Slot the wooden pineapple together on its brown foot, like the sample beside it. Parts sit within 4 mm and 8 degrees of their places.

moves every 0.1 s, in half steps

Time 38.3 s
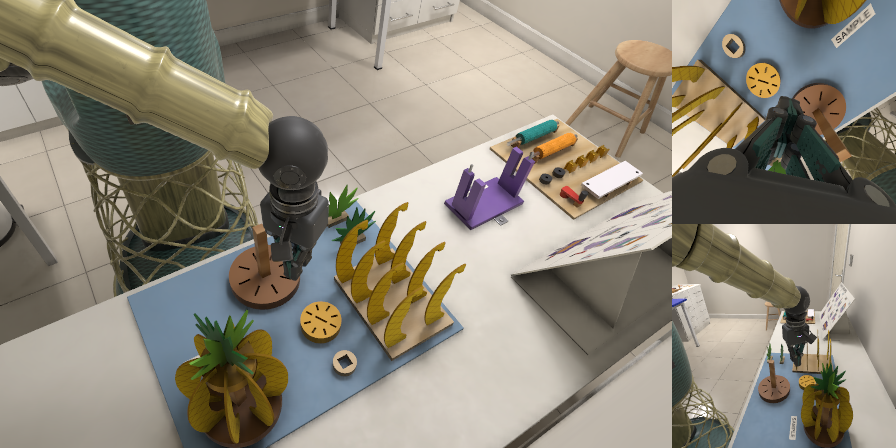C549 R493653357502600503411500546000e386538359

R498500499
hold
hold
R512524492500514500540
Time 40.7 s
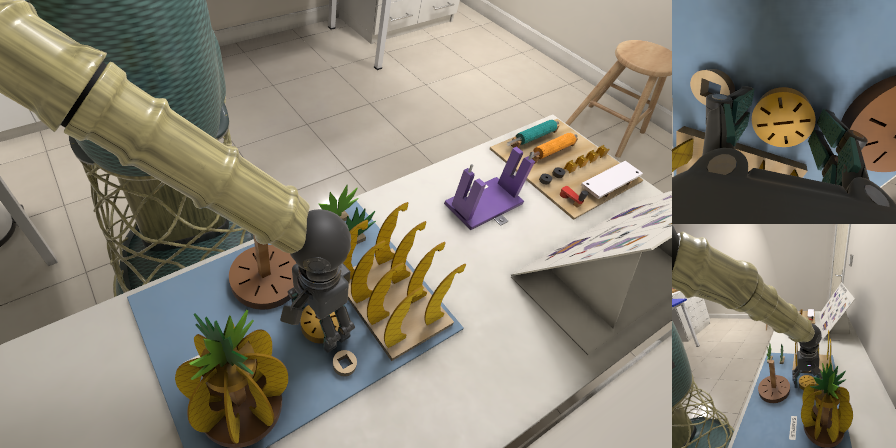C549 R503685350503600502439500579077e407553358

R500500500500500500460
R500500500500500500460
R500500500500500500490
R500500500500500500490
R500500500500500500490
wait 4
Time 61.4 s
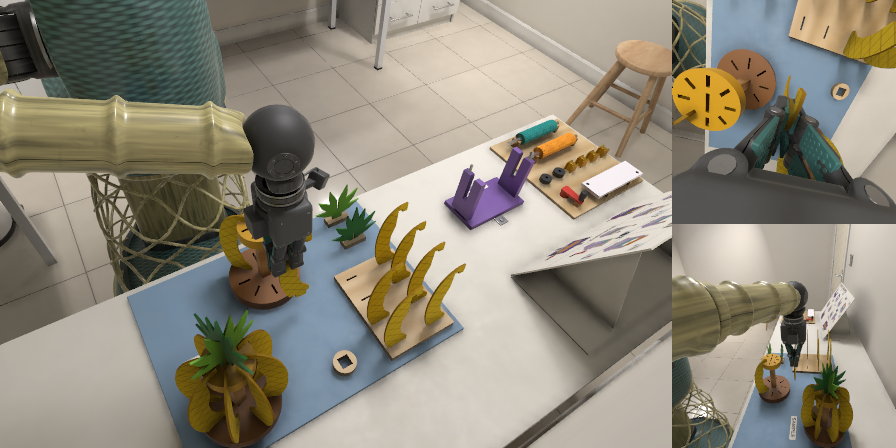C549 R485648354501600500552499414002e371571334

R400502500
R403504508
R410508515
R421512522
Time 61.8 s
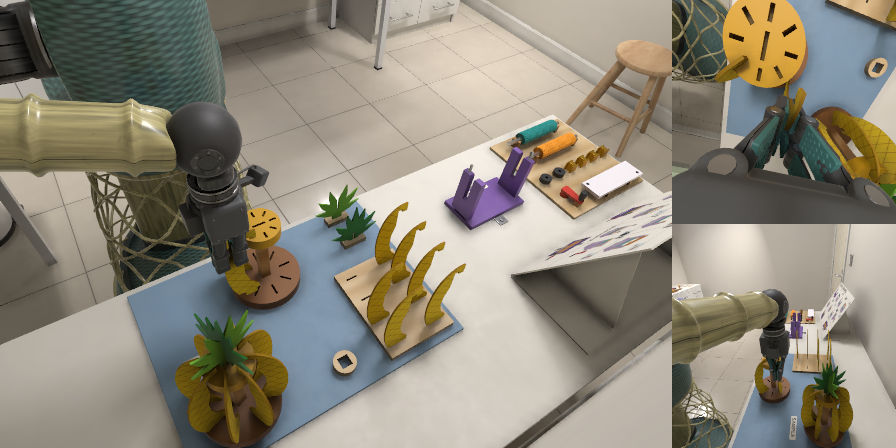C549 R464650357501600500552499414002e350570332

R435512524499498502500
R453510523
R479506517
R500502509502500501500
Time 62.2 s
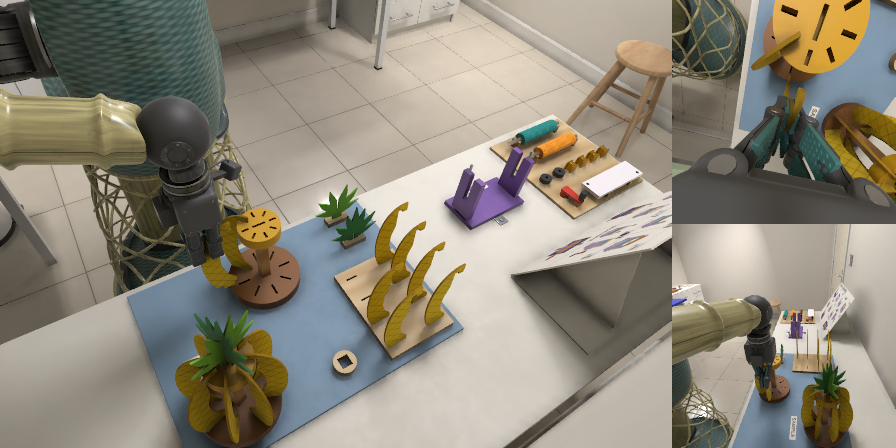C549 R456651361500600499553499415002e342570332

R507500503
R504500502
hold
hold
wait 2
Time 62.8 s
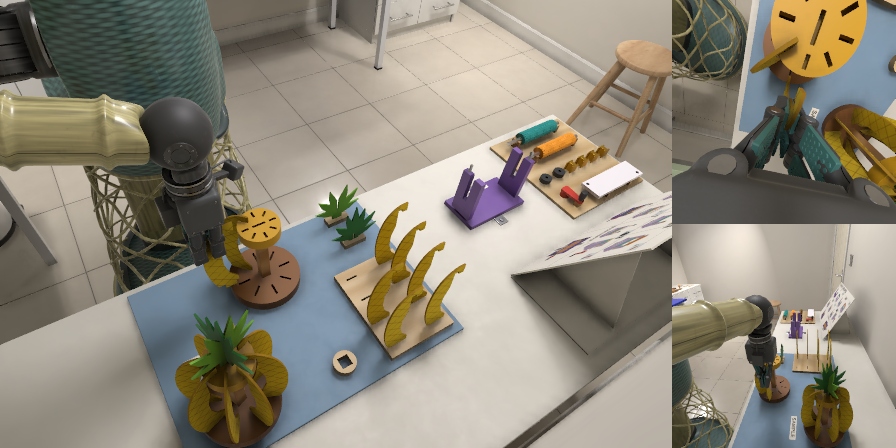C549 R457651361500600500553500415002e342570332

hold
R512502507
R524504515499500502500
R526504516
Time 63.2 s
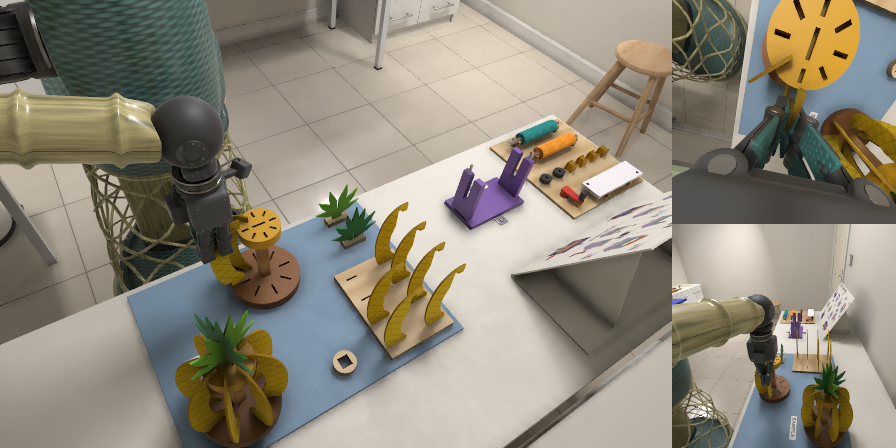C549 R460652363499600500552500415002e346570332

R521502511
R510504507
R504506502
R500506500
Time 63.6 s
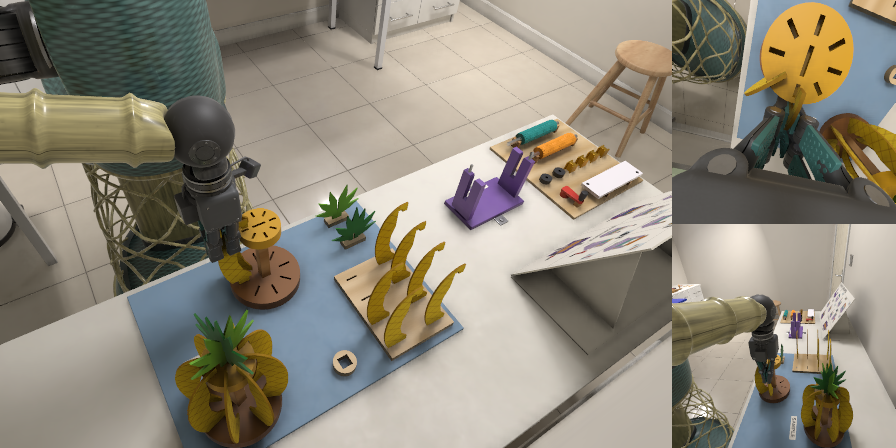C549 R462653364500600499553500415002e349570332

R500508500
hold
hold
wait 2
R501502503498500499500
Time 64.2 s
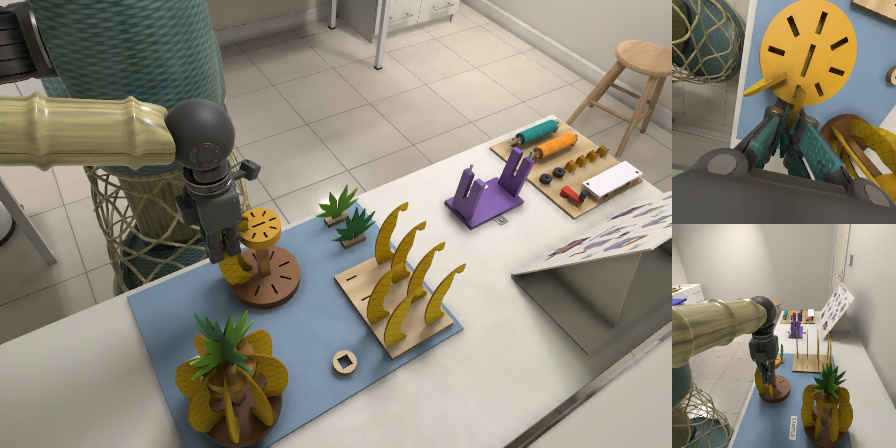C549 R462654364500600499553500415002e349570332

R501506503
R499508502
R500506500
R500506500
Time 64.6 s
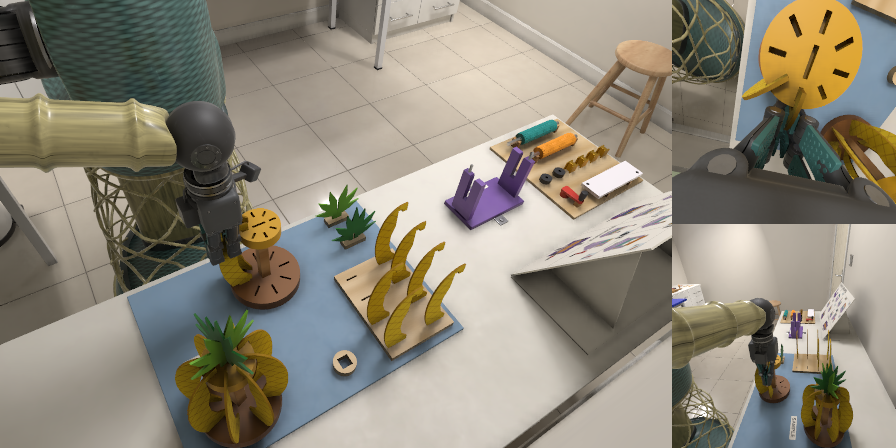C549 R462656364500600499552499415002e350570332

R500506500
hold
hold
hold
R502500501500500500510
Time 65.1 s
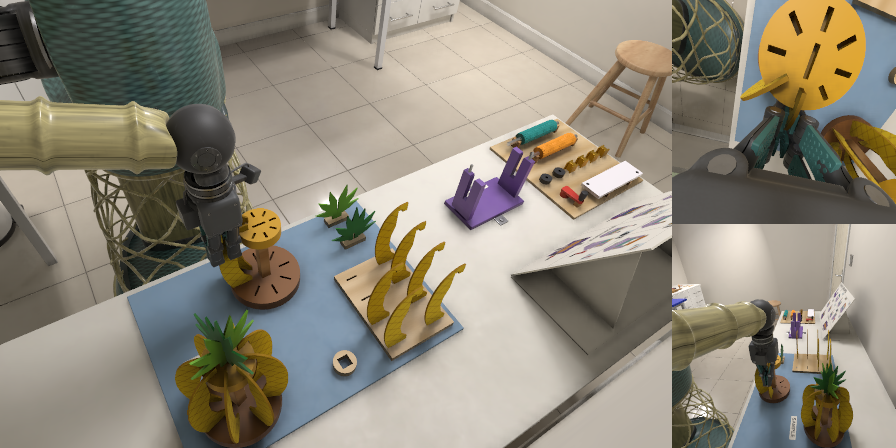C549 R462656364500600499553499415002e350571332

R500500500500500500507
hold
hold
hold
hold
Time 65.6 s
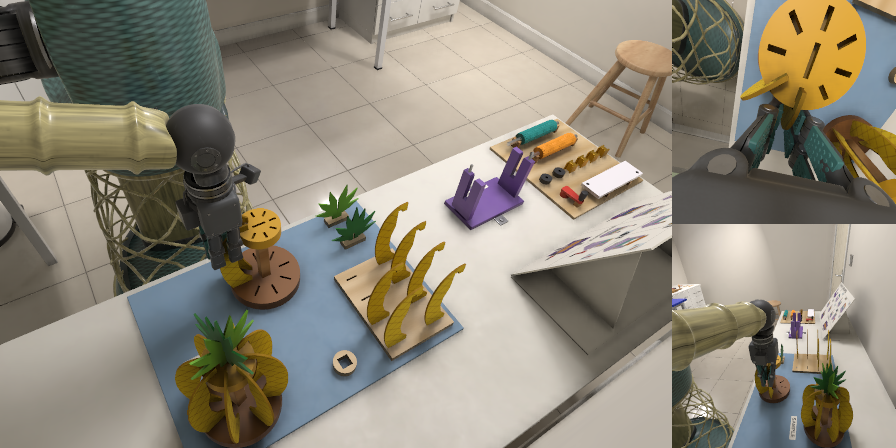C549 R462656364500600499553499415013e350571332

R500480500e496498500
R500456500
R496438498
R497430497500500500512
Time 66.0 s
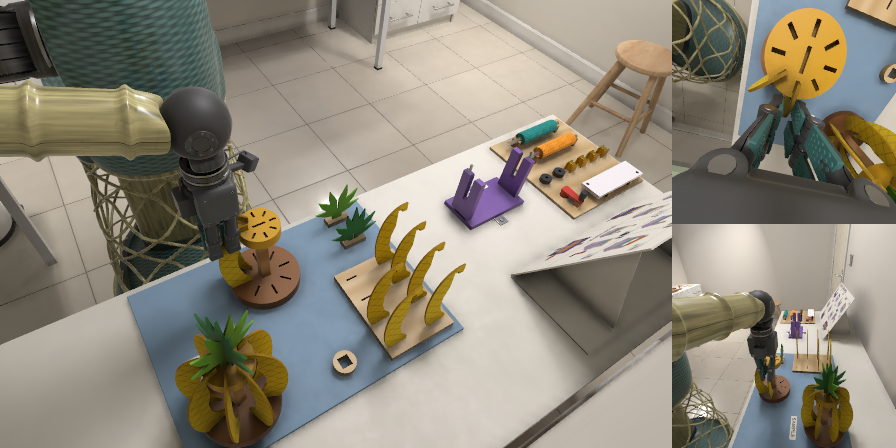C549 R462650364500600499553499415013e348568333

R515434496
R537450494
R561468490
R576480485
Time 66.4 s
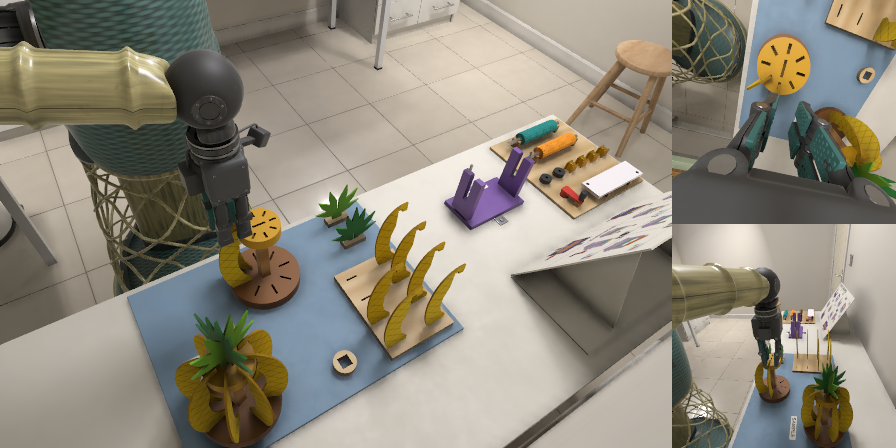C549 R469636362500600499553499415025e353563335

R587490481
R595498476
R603506475
R604510476
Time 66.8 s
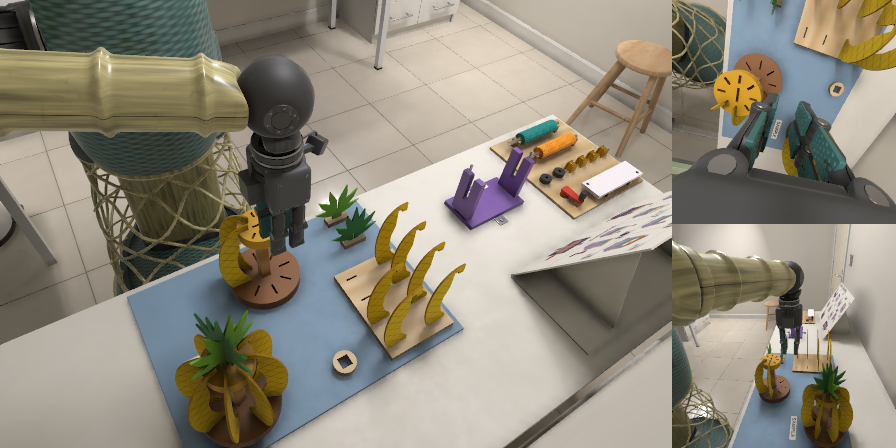C549 R490635357500600499553500415025e372564337

R603514475
R601514474
R594516475
R586518479499500497500
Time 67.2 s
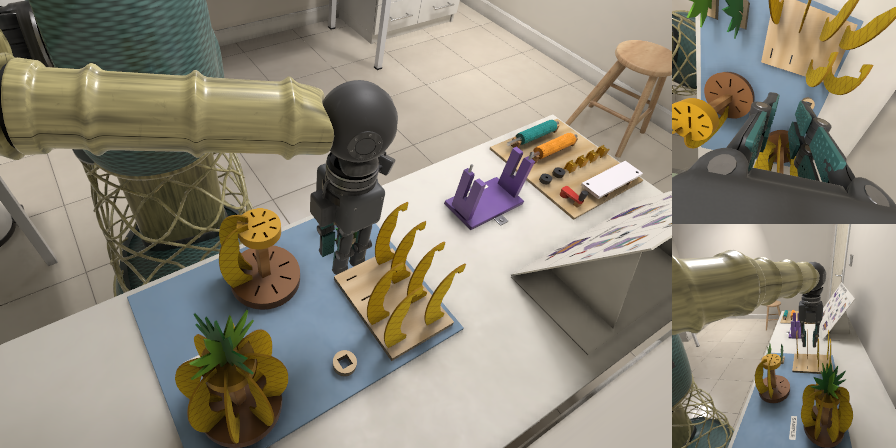C549 R512638352499600500553500415025e393570341

R573516482
R557514485
R532512492
R510510498
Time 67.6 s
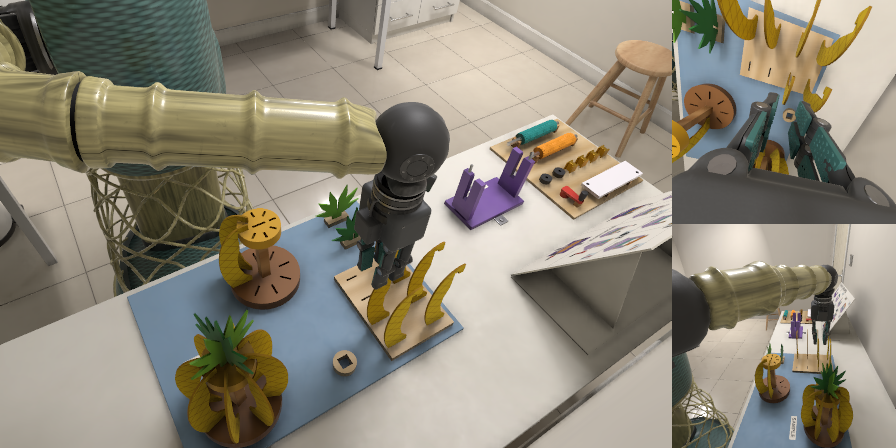C549 R525642349500600500553500415025e405574344

hold
hold
R500500500500500500500
hold
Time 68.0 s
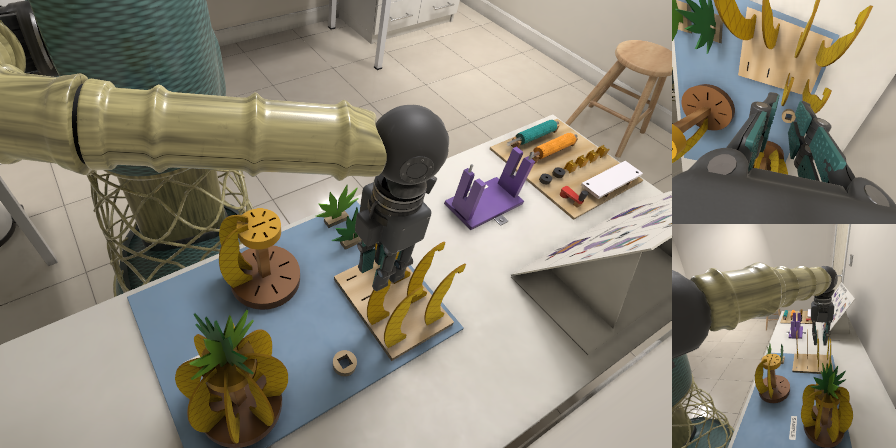C549 R525642349500600500553500415025e404575344

R500504500
R500518500
R500538500
R501554498
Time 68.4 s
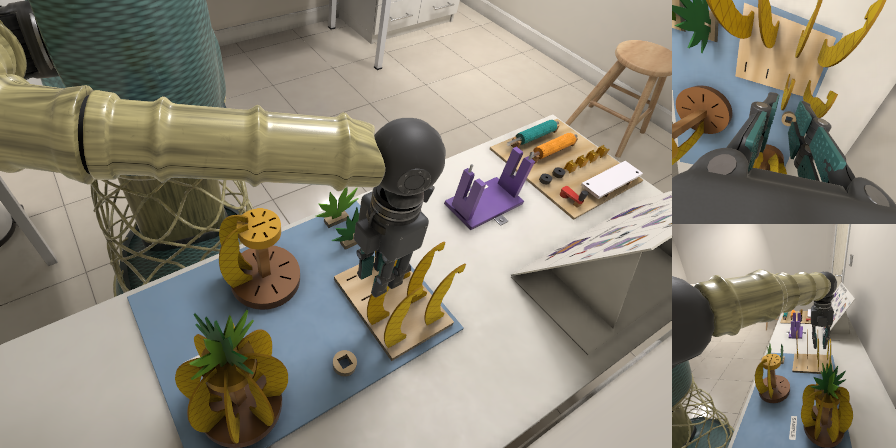C549 R525648349500600499553500415025e405577344

R502560496
R501550498
R500536500
R500520500
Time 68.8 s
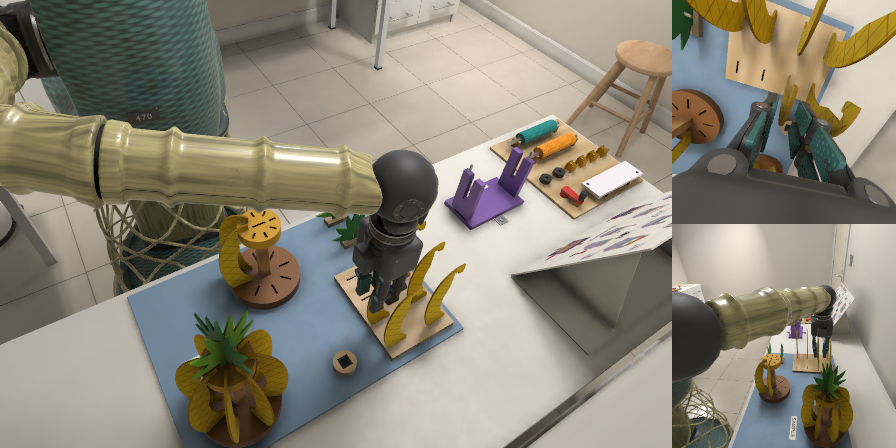C549 R525658348500600500553500415025e406582342

R500508500500500500475
R499502502
hold
R500500500
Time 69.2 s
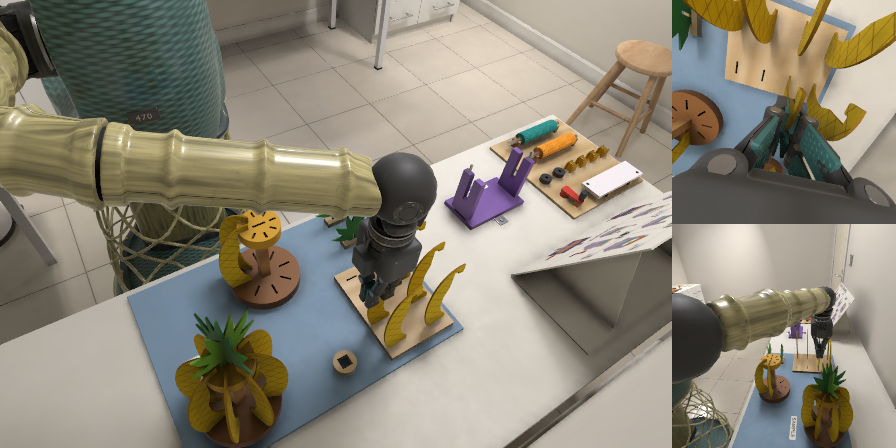C549 R525659348500600500553500415002e406583342

hold
hold
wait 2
R500478500
R497458503500502500500
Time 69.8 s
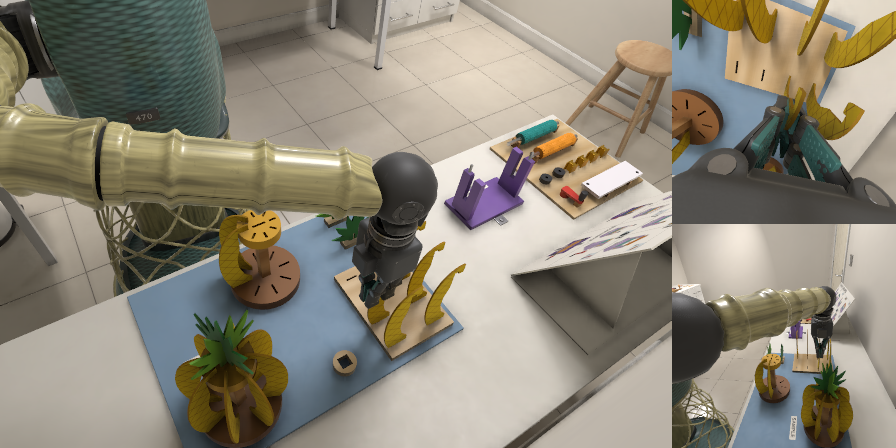C549 R525657348500600500553500415002e406582342

R483458519500514500500
R471468537500526500500
R458476551500536500500
R447482562500546500500
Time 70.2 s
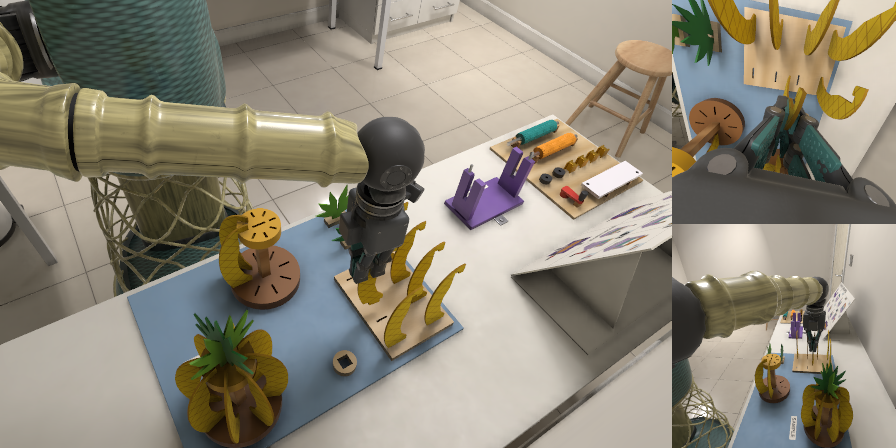C549 R519650355500600499536499407002e400574342

R436488570502552501500
R432490575502556501500
R427494577502560501500
R423496577502562501500
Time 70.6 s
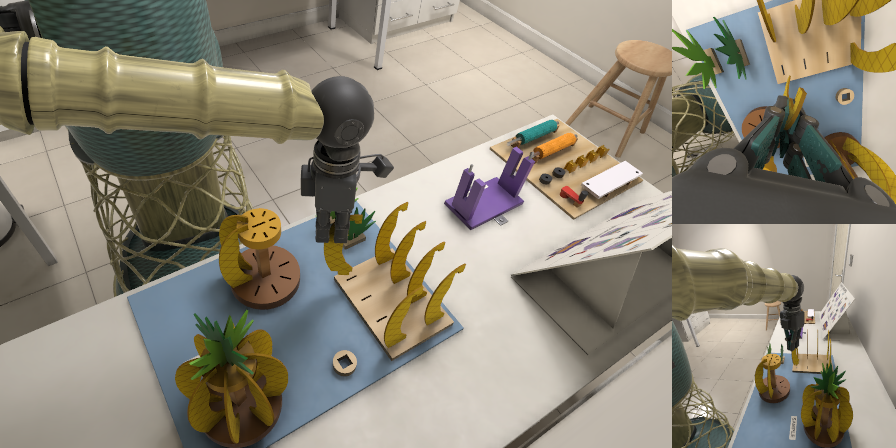C549 R504648372500600499494499400002e390562344

R417498575502564501500
R413502569502564501500
R412504562502562501500
R411506553502560501500
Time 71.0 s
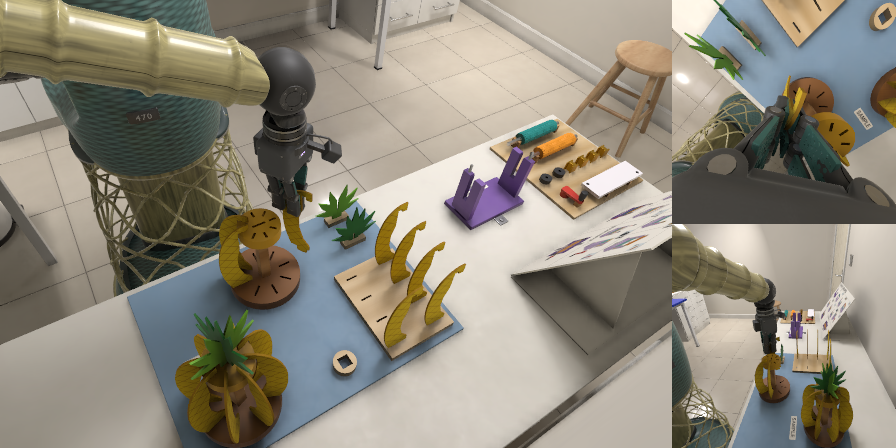C549 R485648387501600499449500414002e379548349

R413508540502556501500
R418510528502552501500
R432512516502544501500
R449510506500534500500
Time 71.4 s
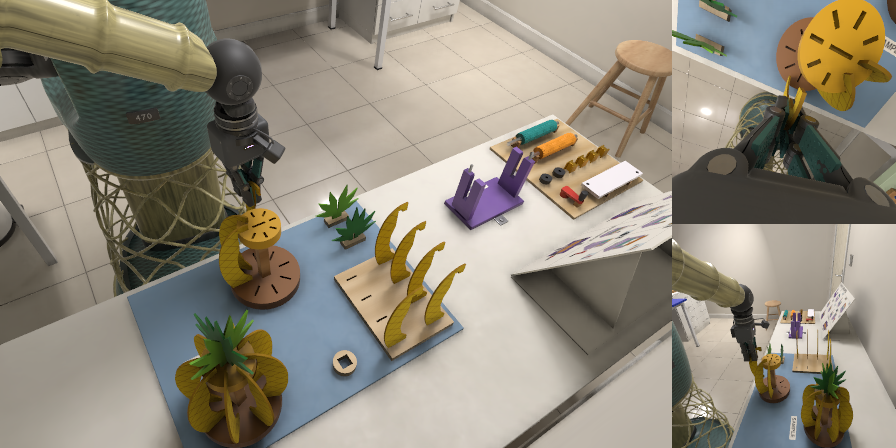C549 R467651393501600500420501440002e367538353

R475506498499520502500
R497500492
R503502493
hold
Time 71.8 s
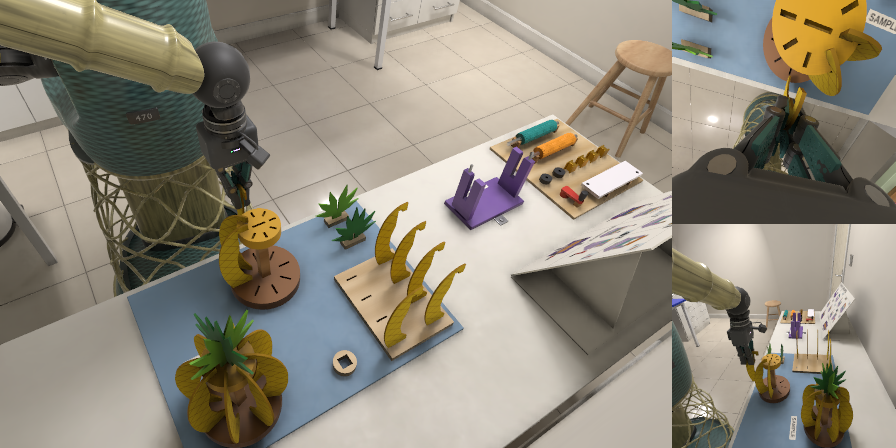C549 R464651392500600500415500448002e365537354

hold
hold
hold
hold
hold
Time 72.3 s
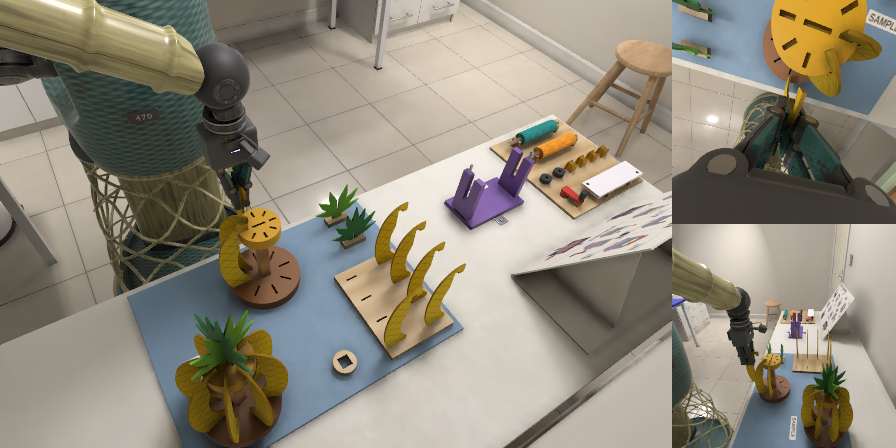C549 R464651392500600500415500447002e365537354

R509500489
R517502477502500501500
R516504474
R511504481
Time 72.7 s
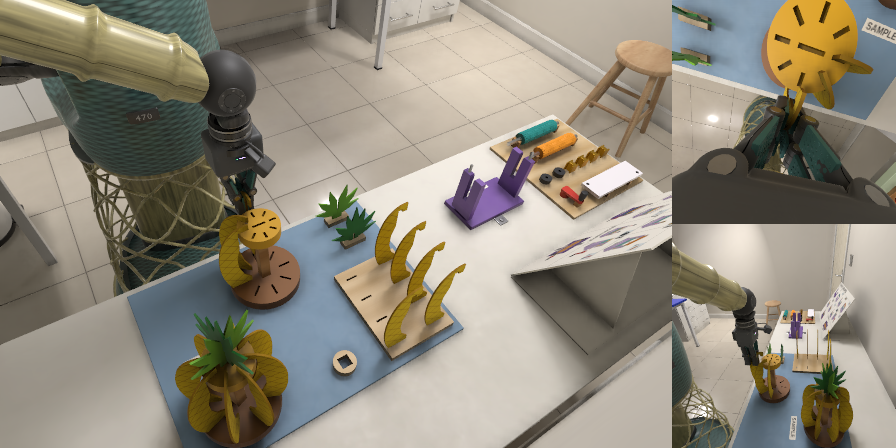C549 R467652388499600501415500447002e366539353

R507502490
R503504497
R502508501
R499508502e502508495
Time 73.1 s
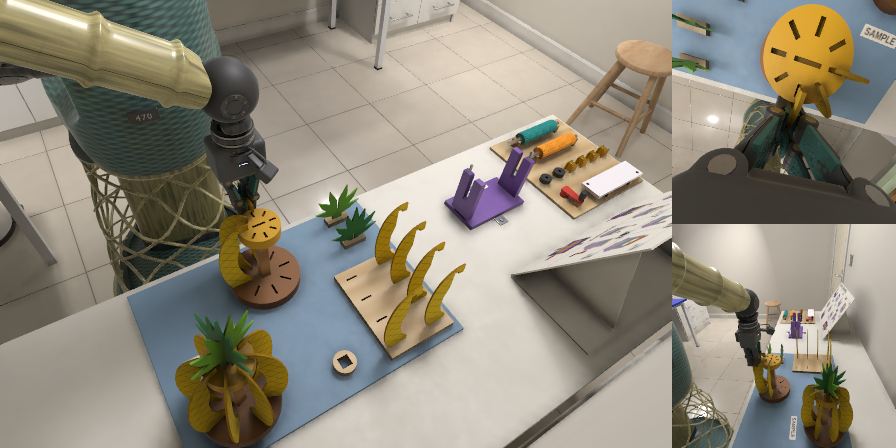C549 R468653387500600500415500447002e367540352

R499504502
R500502500
hold
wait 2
R500502500
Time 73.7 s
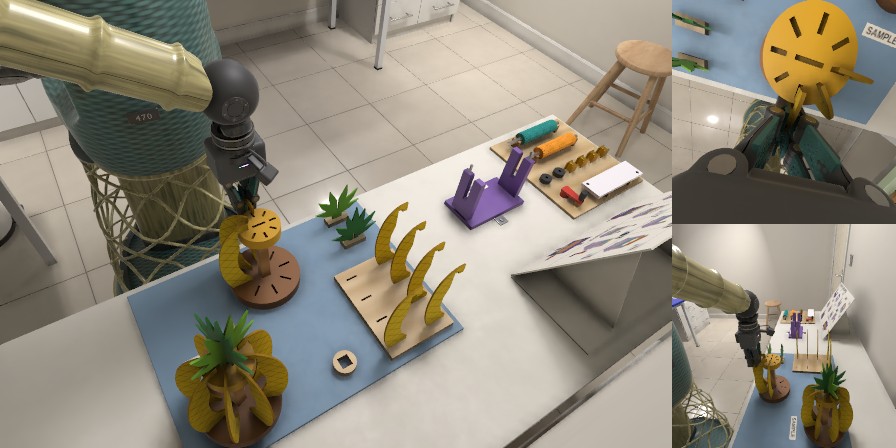C549 R467654387500600500415500447002e367541351

R501504498
R501506498
R502508501
R501508503
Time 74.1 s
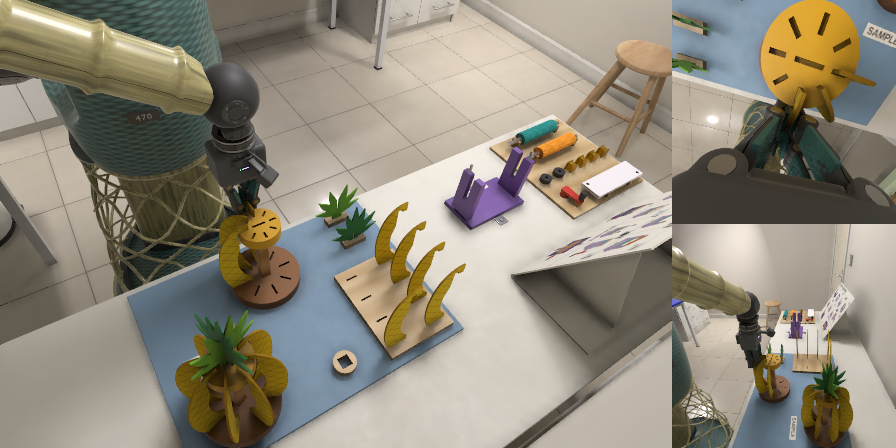C549 R468655387500600500415500447002e368541351

R499506502
hold
hold
hold
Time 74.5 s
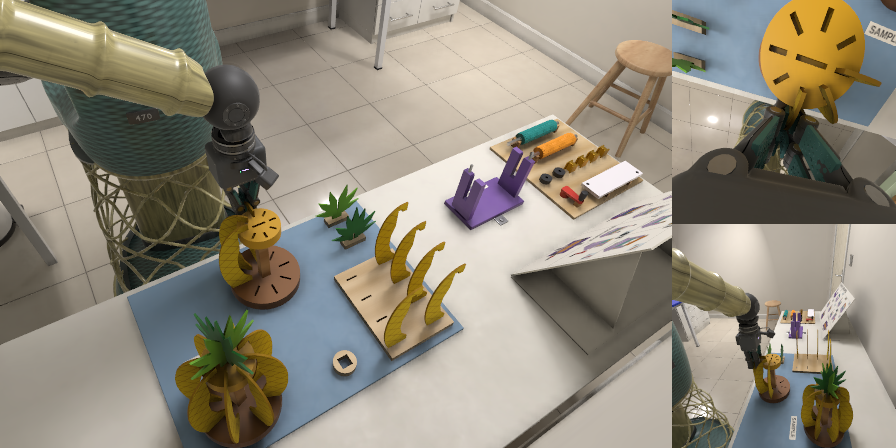C549 R468656387500600500415500447002e368541351

R500500500500500500510
R500500500500500500507
hold
hold
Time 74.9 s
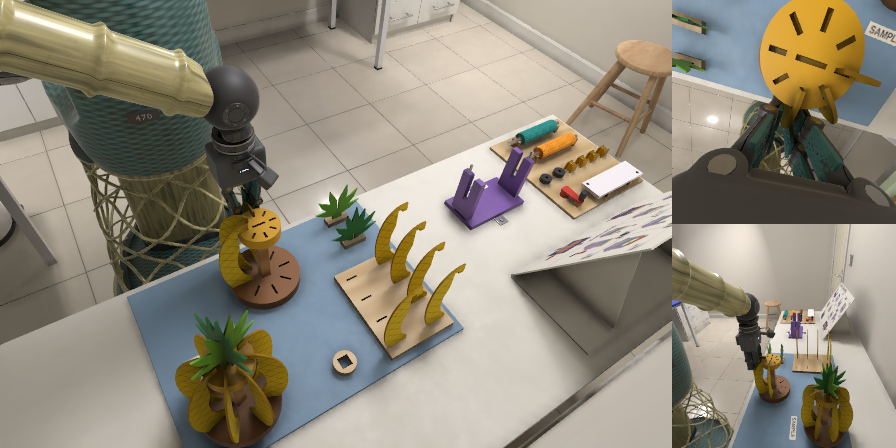C549 R468656387500600500415500447013e368542351

hold
hold
hold
hold
R500480500
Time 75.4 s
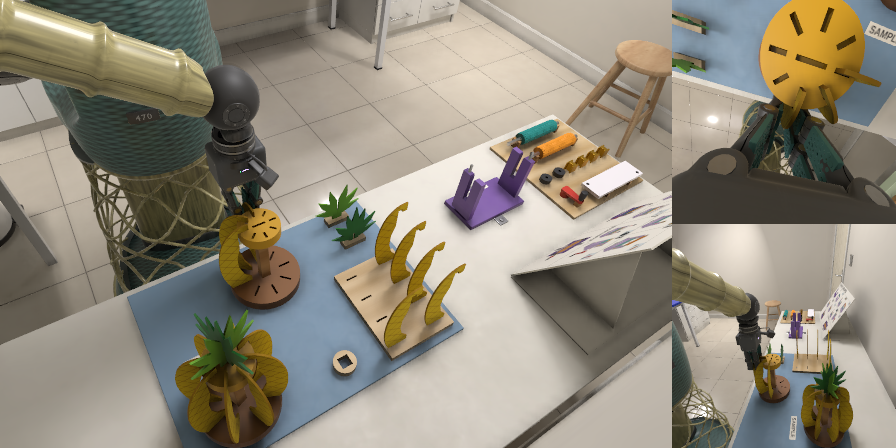C549 R467656387500600500415500447013e368542351

R499456502
R498438505
R499430506500498500512
R513438495500488500500
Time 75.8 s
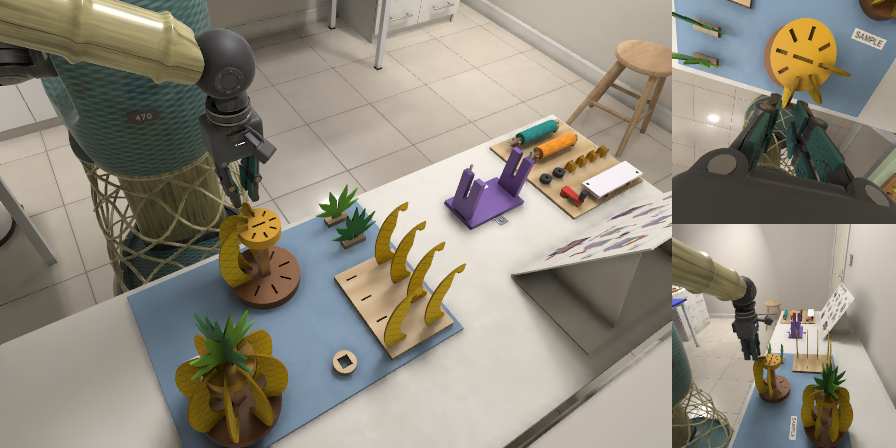C549 R467644388500600500415500447019e363537354

R529452478500478500500
R544470465500468500500
R556480457499460502500
R565488450499454502500
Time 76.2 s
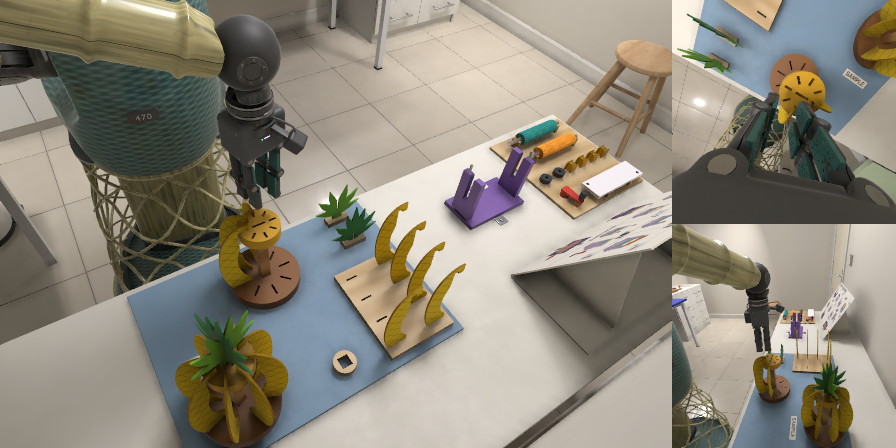C549 R476635381500600500430500429025e366541351

R572494446500450500500
R576500441500448500500
R578504440498446499500
R579508439499444497500
